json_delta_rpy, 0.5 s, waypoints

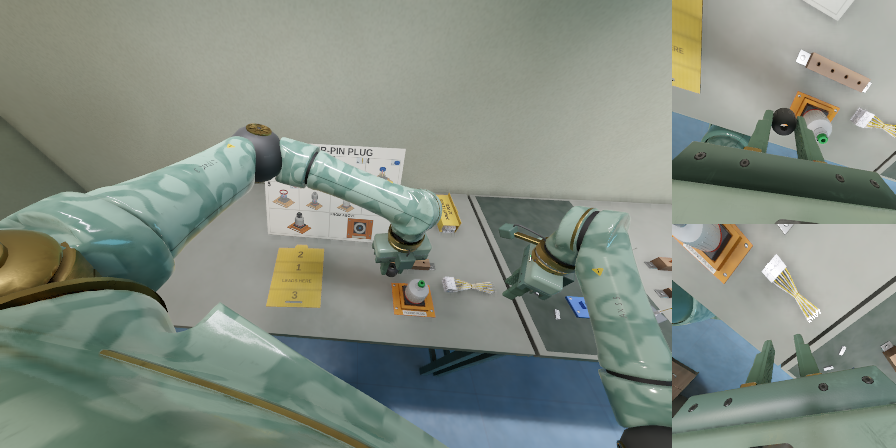R 499 -217 130, 0 0 -100, 99 -11 0, 28. L 418 42 123, 0 0 -100, 54 -84 -1, 31. Base. Head 28 50. Camera 117 36 621, 56 30 -77, 47 -88 0

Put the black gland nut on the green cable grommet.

{"right": {"position": {"x": -0.2, "y": 0.4, "z": 0.1}}, "left": {"position": {"x": 11.5, "y": -67.1, "z": 2.0}, "rotation": {"roll": -0.5, "pitch": 0.1, "yaw": 18.6}, "grip": 0.00}, "base": {"forward": 0.1, "left": 0.0, "turn_left": 0.0}}
